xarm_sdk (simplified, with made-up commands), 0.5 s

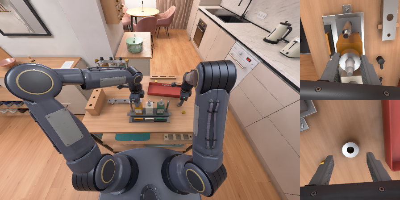R 510 -239 65, -1 0 -100, 97 -24 -1, 58. L 430 79 151, 0 0 -100, 98 -18 0, 35. Base. Head 0 53. Camera 48 0 684, 60 0 -80, 0 -100 0
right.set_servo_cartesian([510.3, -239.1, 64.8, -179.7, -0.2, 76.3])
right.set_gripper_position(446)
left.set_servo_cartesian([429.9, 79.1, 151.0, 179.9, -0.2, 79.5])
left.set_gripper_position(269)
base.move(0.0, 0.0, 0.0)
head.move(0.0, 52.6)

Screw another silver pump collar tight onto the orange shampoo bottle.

right.set_servo_cartesian([510.3, -239.2, 64.8, -179.6, -0.2, 76.3])
left.set_servo_cartesian([429.0, 79.9, 149.9, 180.2, 0.1, 14.8])
left.set_gripper_position(196)
head.move(0.1, 52.6)
